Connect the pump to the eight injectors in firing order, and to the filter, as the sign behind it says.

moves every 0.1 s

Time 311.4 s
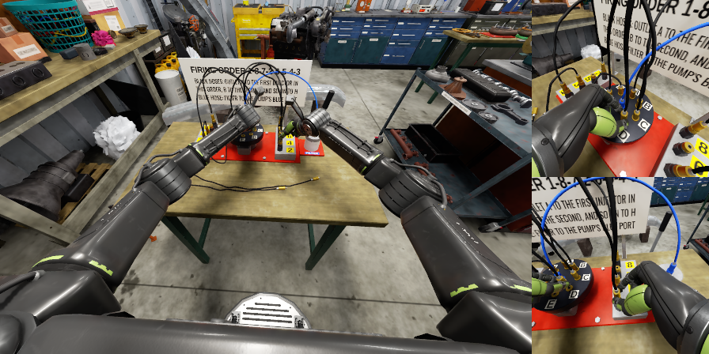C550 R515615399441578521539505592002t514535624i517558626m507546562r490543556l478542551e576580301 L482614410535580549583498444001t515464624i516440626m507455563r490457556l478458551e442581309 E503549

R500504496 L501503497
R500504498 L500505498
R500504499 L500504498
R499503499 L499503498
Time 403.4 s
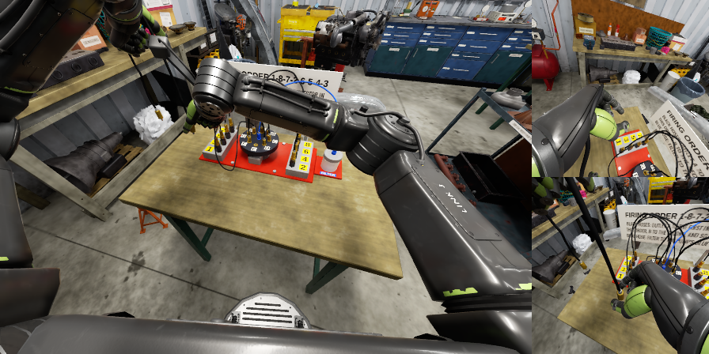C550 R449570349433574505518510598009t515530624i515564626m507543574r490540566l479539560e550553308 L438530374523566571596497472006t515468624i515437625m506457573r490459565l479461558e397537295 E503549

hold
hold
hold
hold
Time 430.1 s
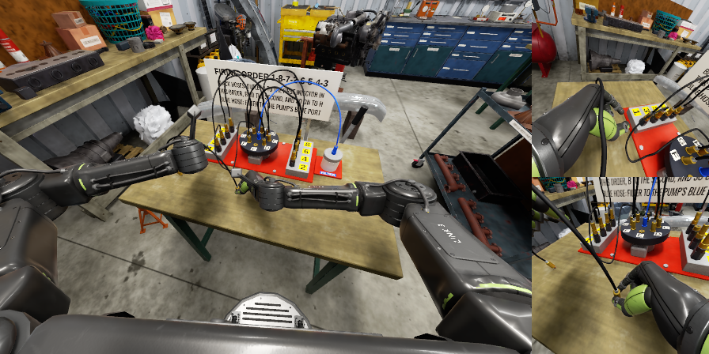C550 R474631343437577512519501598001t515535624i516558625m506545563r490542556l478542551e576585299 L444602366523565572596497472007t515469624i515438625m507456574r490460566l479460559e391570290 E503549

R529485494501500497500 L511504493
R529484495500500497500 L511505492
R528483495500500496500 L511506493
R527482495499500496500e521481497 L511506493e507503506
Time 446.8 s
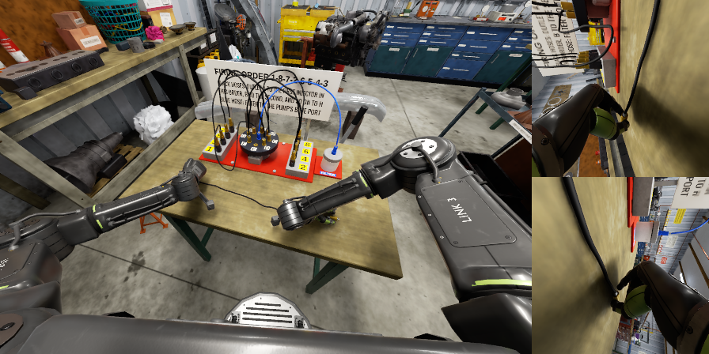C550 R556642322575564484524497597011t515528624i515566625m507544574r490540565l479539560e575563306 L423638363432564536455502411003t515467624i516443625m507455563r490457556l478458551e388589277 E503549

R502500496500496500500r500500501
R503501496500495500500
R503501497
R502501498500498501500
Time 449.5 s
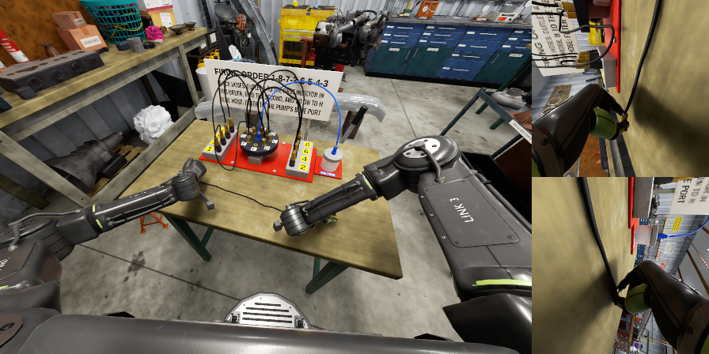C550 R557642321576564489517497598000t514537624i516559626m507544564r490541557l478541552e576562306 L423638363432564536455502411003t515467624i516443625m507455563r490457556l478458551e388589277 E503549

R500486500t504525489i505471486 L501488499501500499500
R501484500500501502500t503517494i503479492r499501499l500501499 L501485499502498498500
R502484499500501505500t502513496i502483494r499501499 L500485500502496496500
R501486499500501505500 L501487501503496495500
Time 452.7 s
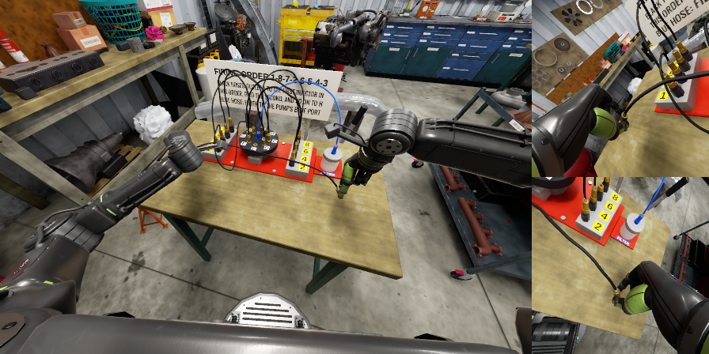C550 R553605323480592466534539585001t514536625i516559626m507545562r490543556l478542551e619547275 L429610368471589536542545421003t515467624i516443625m507455563r490457556l478458551e396595282 E503549

R497492501503499512500 L506493499505490488500e509504505
R497492502504499512500 L506494499504490488500
R497492502504499511500 L507494498504490488500
R497492502504500511500 L507495498503490488500
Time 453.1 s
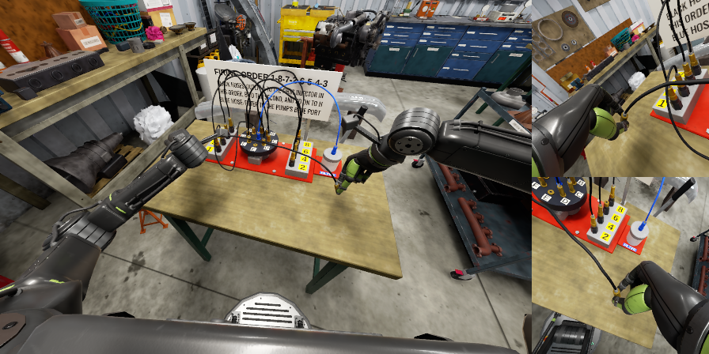C550 R551602324465589470526540588001t514536625i516559626m507545562r490543556l478542551e623549269 L433608368482591538561541432003t515467624i516443625m507455563r490457556l478458551e400598284 E503549

R496493503504500510500 L507495498503489489500
R496494503504499510500 L507496498502489489500
R496494504505499510500 L508496498502489488500
R496495505506499510500 L509496498502489488500
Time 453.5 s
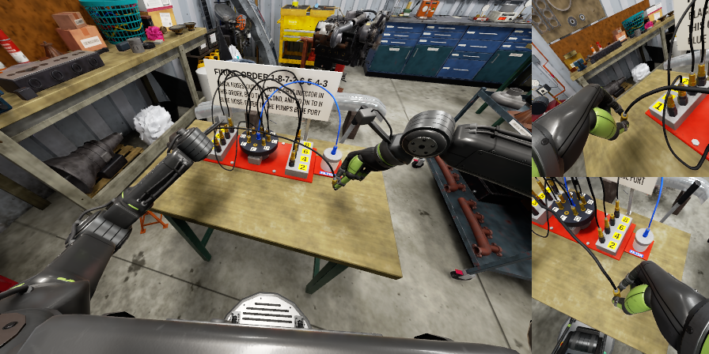C550 R549600326453584474520539590001t514536625i516559626m507545562r490543556l478542551e626551264 L436607367491592539576532443003t515467624i516443625m507455563r490457556l478458551e407600287 E503549

R496496505507499509500 L509496498502489488500
R496496506507499509500 L509496498501490488500
R496496508507499509500 L510497497501490488500
R496498510508499509500 L512496498502490488500
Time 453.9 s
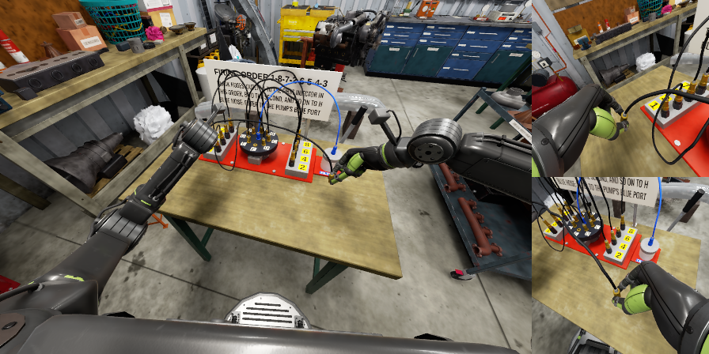C550 R547598330441579482512531594001t514536625i516559626m507545562r490543556l478542551e628554260 L441605367502591541590516459003t515467624i516443625m507455563r490457556l478458551e415603290 E503549

R494499512507500508500 L514496498501491489500e548523500
R492500513507500508500 L514498496500491490500e565530495
R488502519505500506500 L520504492499492492500t502485495i502514495e562523493
R481504527503500503500 L531501492499495495500t502487496i502513496e556512495
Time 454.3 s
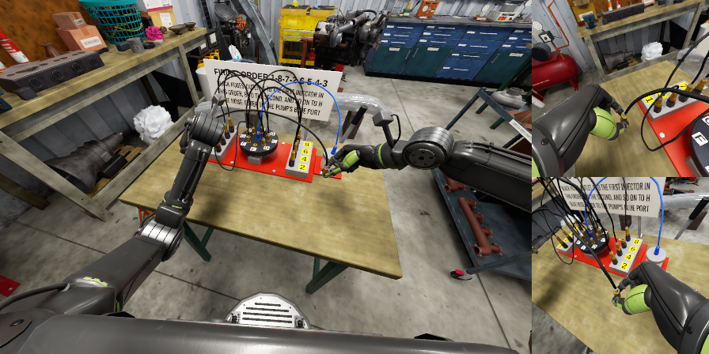C550 R543599337432573489509523597001t514536625i516559626m507545562r490543556l478542551e627556262 L449604366511590542596502471003t515467624i516443625m507455563r490457556l478458551e436612289 E503549

R475505530e482501536 L536501493e551506495
R475506528t502517494i503483494 L534501494500499499500i502513495e540502495
R479505523500500499500t502520493i504480492 L529501495e528500496
R484504517t502522491i504477490 L522500496500500499500e519499498
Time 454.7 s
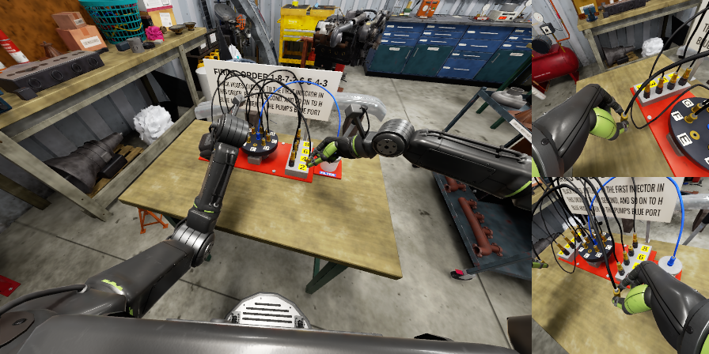C550 R533602349432572489508523597001t514536625i516559626m507545562r490543556l478542551e619557275 L464605363512590542596500473003t515467624i516443626m507455563r490457556l478458551e454613287 E503549

R489503513t502520492i503478491 L515500498
R493502510500500499500t502514495i499484494 L510500499
R496501507t505514495i499484494 L506500500
Rt506515495i503485495
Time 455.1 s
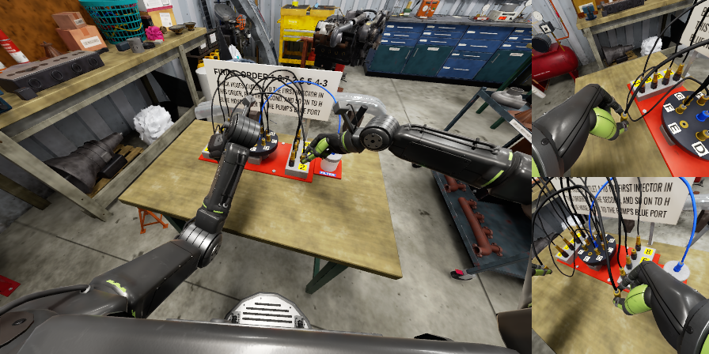C550 R530603354433573488508523597001t513536624i516559626m507545562r490543556l478542551e615558280 L469605363513590542596499473003t515467624i516443626m507455563r490457556l478458551e458613287 E503549

hold
hold
hold
hold
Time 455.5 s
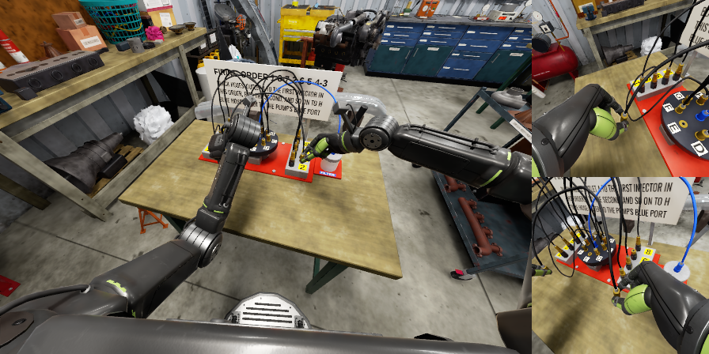C550 R530603354433573489508523597001t515536624i517559626m507545562r490543556l478542551e615558280 L469605363513590542596499473003t515467624i516443626m507455563r490457556l478458551e458613287 E503549

L498499499
L497499499
R498499499 L497499499
hold
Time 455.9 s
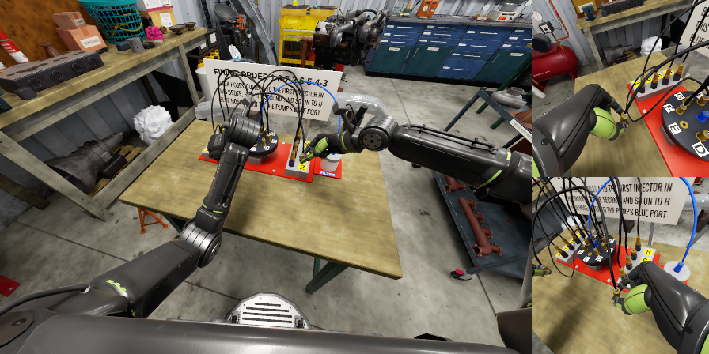C550 R530603354433573489508523597001t515536624i517559626m507545562r490543556l478542551e615558280 L469605363513590542596499473003t515467624i516443626m507455563r490457556l478458551e458613287 E503549

hold
hold
R502497504501500499500t501515495i502484494 L501498503501500499500e497497504
R505496510 L503498508e496493508
R507495516501500499500 L505497513e496490512
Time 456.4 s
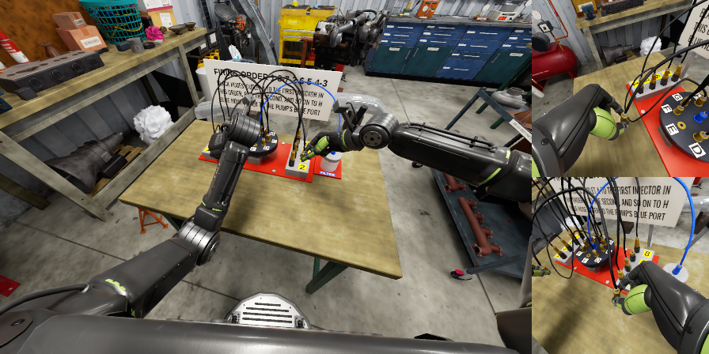C550 R531603356433574489508522597001t515536624i517559626m507545562r490543556l478542551e614557281 L470605365513590542596498473003t515467624i516443626m507455563r490457556l478458551e457612289 E503549

R509495519502500499500 L507497516e496487514
R509496523 L508497518501500499500e496485515
R508497525502500500500 L509497519e496484515
R506500526501500499500 L510499520e498483515
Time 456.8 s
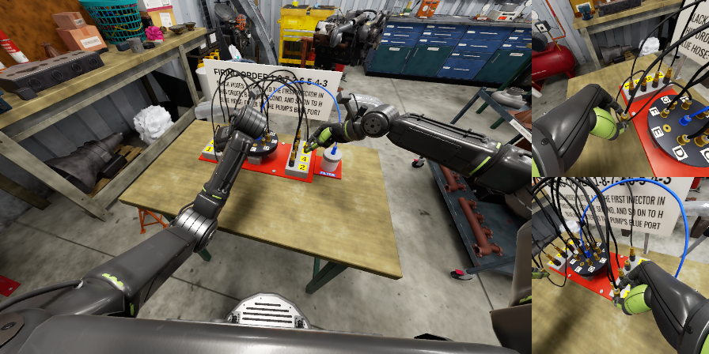C550 R535602365434574490508520598001t515536624i517559626m507545562r490543556l478542551e611558284 L473605372514589543596498473003t515467624i516443626m507455563r490457556l478458551e455606295 E503549

R504501526501500499500 L511500520500501499500t502485495i502514495e499483514
R500503527 L512501519e500482513
R498506526 L511502517t503482494i503517493e501483512
R497507526500500499500t503516495i502483494 L511503516500500499500t503480493i504520492e502483511
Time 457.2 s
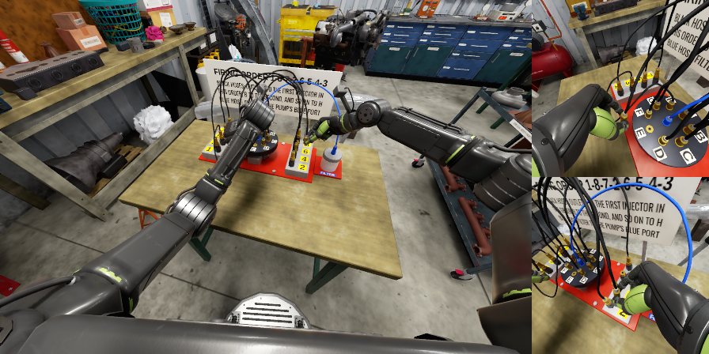C550 R536604378434575490508519598001t515536624i517559626m507545562r490543556l478542551e604560291 L479606382514589543596498472002t515466624i516443626m507455563r490457556l478458551e455598300 E503549

R496508526t502515495i501484494 L511504515501500498500t503477491i504523490e503484510
R495507526501501499500i502484494 L512504514t503481493i502520491e503485508
R495508525502501498500t503518494i503481493 L511505511502500498500t505483494i497518492l500500499e502487507
R495509522504500498500t502517494i503483494 L510506508505500498500t507487496i499516494m500500499e499493504
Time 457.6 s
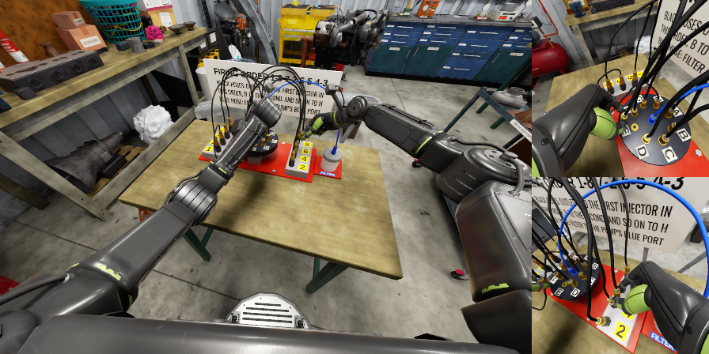C550 R535608390436576491508519598001t515536624i516559626m507545562r490543556l478542551e592563298 L484608388516588544596496473001t512465623i519443626m507455563r490457556l478458551e456592304 E503549

R495508518507500498500t502520493i503480492 L508507506508500499500t507488497i499513495e497498502
R497507513508501498500t502518494i503482493 L505507503508500501500t506488496e496501500
R497505508508501499500t502515495i503484494 L502505501507500501500e496502500
R497504505506501499500 L501504500506500501500t502487496i502512495
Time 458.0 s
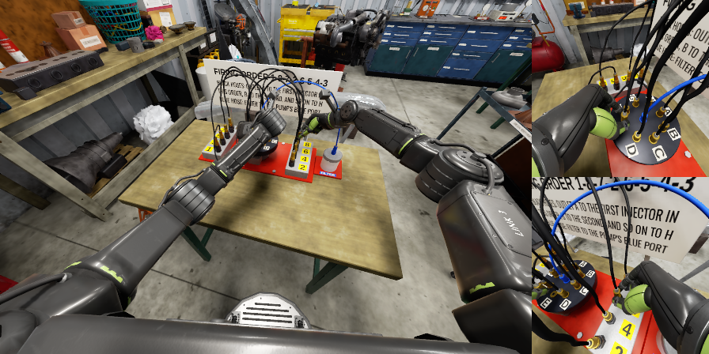C550 R533612397437578499509509599001t515536625i516559626m507545562r490543556l478542551e587566300 L487612391516583553596499473003t517467624i516443626m507455562r490457556l478458550e454593303 E503549

R498503503505500499500 L501503500505501501500
R498502502505500499500 L501502499504501501500
R498502501 L500501499503500501500
R499500500502500500500
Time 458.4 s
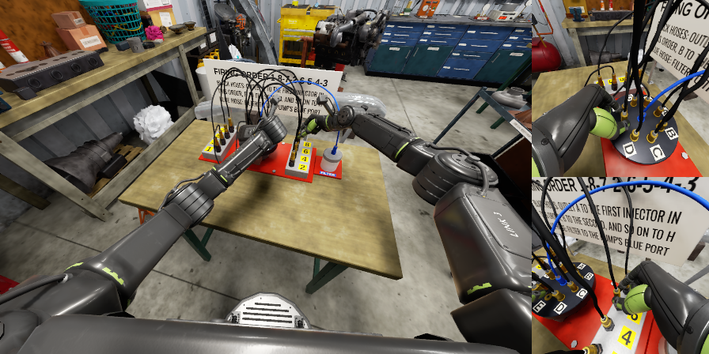C550 R533614399438579503509503600001t515536625i516559626m507545562r490543556l478542551e587568300 L488613391515580558596503472002t517466624i516443625m507455562r490457556l478458550e453594303 E503549

L499499499t500488496
hold
hold
hold
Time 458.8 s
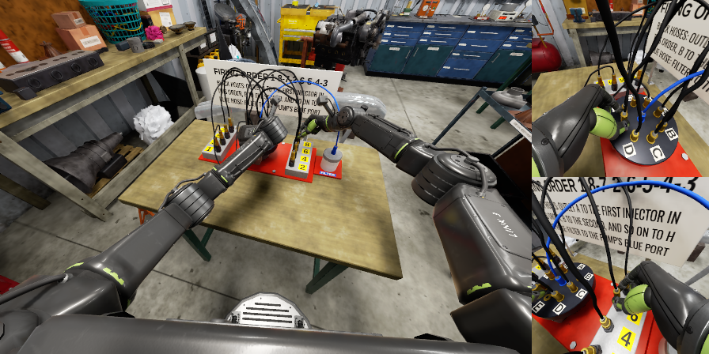C550 R533614399438578504509502600001t515536625i516559626m507545562r490543556l478542551e587568300 L488613392515580558596503472002t517466624i516442625m507455562r490457556l478458550e454594303 E503549

hold
hold
R498498497
hold
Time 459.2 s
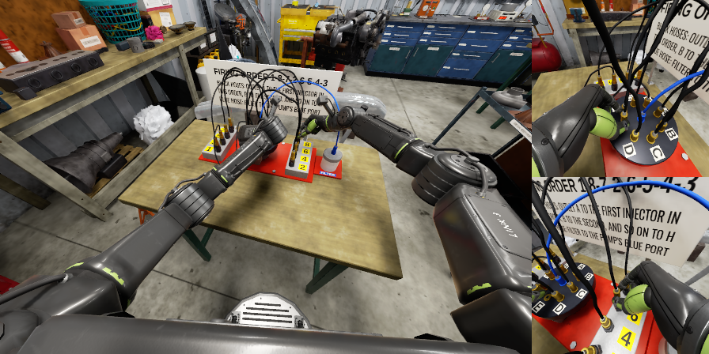C550 R533614399438578504509502600001t515536625i516559626m507545562r490543556l478542551e587568300 L488613392515580558596503472002t517466624i516442625m507455562r490457556l478458550e454594303 E503549

R499498498 Lt499488496i502513495
hold
hold
hold
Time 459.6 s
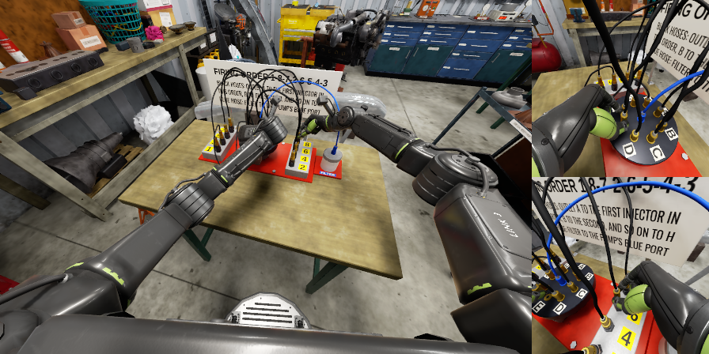C550 R533614399438578504509502600001t515536625i516559626m507545562r490543556l478542551e587568300 L488613392515580558596503472002t515466624i516443625m507455562r490457556l478458550e454594303 E503549

hold
R498500498 L499500498
R498502497501500499500 L499502498
R498503497 L498504498
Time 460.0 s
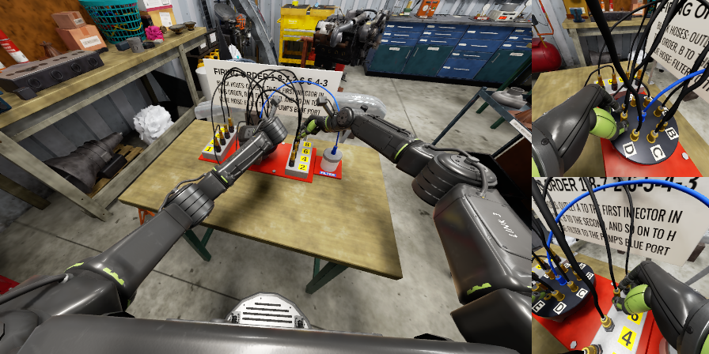C550 R533615399438579504509501600001t515536625i516559626m507545562r490543556l478542551e587568300 L488614391515580558596503472002t515466624i516443625m507455562r490457556l478458550e454595302 E503549

R499504498 L498505498
R499504499 L499504499
R499502499 L499503499
R499502498 L499503499
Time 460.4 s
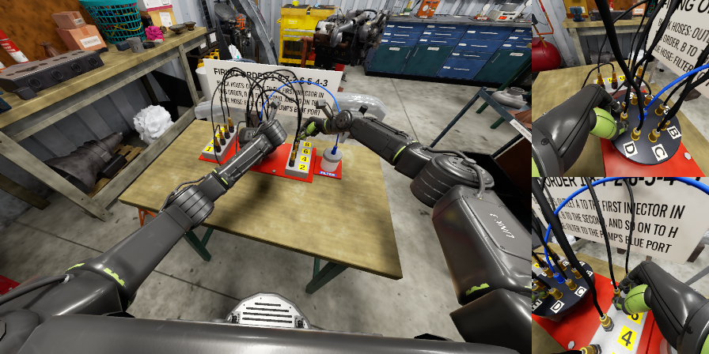C550 R533617399439579505509501600001t515536625i516559626m507545562r490543556l478542551e587569300 L488616391514580558596503472002t515466624i516443625m507455562r490457556l478458550e453596302 E503549

R499503498 L499504498
R499503498
R499502498t502518494i503481493 Lt502484495i503516495m500500501
Rt502521492i503479491 Lt501481494i503518493
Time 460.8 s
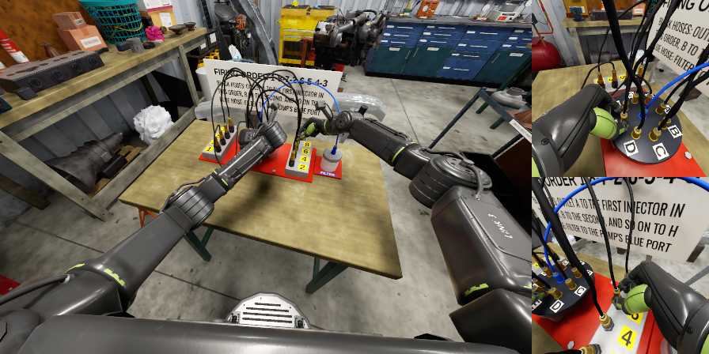C550 R533617399438579505509501600001t515536625i517559626m507545562r490543556l478542551e586570300 L488617392515580559596503472002t515466624i516443625m507455562r490457556l478458550e453596302 E503549

Rt503524491i504476490 Lt502479492i504521491
Rt503526489i505473488 Lt502476490i504524488
Rt503529487i506471486 Lt502474489i505527487
Rt503530486i506470485 Lt502473488i505528486
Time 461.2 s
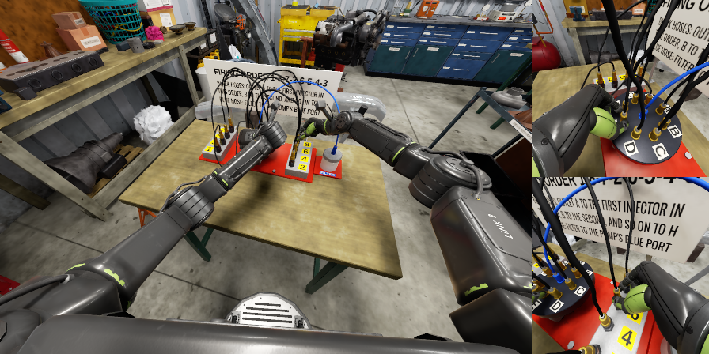C550 R533617399438579505509501600001t515536624i516559626m507545562r490543556l478542551e586570300 L488617392515580559596503472001t516466624i517443625m507455563r490457556l478458550e453596302 E503549

hold
hold
R499504498 L499504499
R499506498t504535482i507464480 L499506499t504468484i506533481
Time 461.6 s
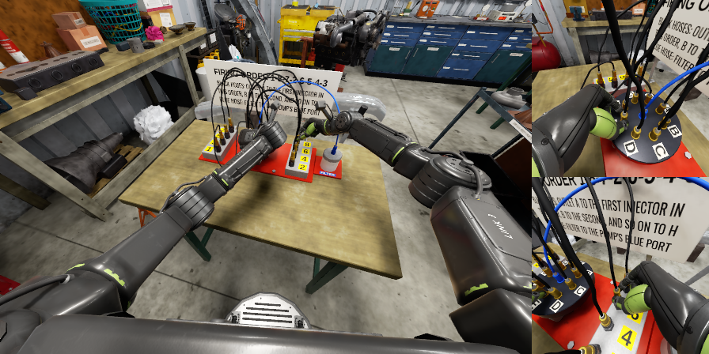C550 R533618399438579505509501600000t515537624i516559626m507545562r490543556l478542551e586570300 L488617392515580559596503472001t515465624i517443626m507455563r490457556l478458550e454596302 E503549

R499508498t504536481i507463479 L499508499t504467483i506534480
R499510498 L498509499t504467483i506535480
R499511498 L499511499
R500512498i507462478 L499512499
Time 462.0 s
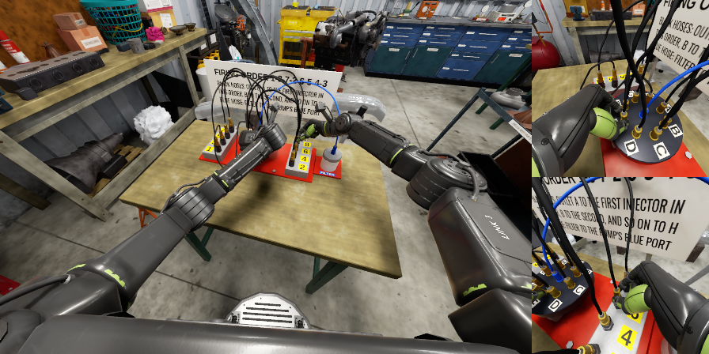C550 R533619400438578506509500600000t516537624i516559626m507545562r490543556l478542551e586572301 L488618392515579559596503472001t516465623i516443625m507455563r490457556l478458550e454597302 E503549

R499510498
hold
hold
R499504498t501519493i503479492 L499503499t501482493i503519492
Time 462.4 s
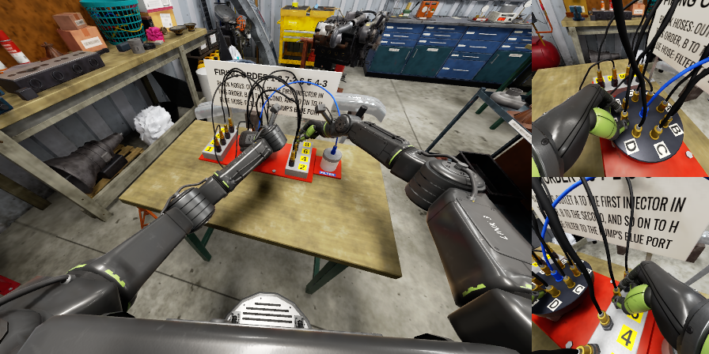C550 R533620400438578506509500600000t516537624i516559626m507545562r490543556l478542551e585572301 L488619392515579559596503472001t517465623i517443625m507455563r490457556l478458550e454597302 E503549

R498500498t499500500i500499500 L499499499t499500500i500501500
R498499498t500498500i500502500 L499499499t500502500i499498500
Rt500496500i499504500 L499499499t500504500i499496500
Rt500493499i499507499m500500502r500499502l500499501 Lt500506500i499493499m500500502r500501502l500501501
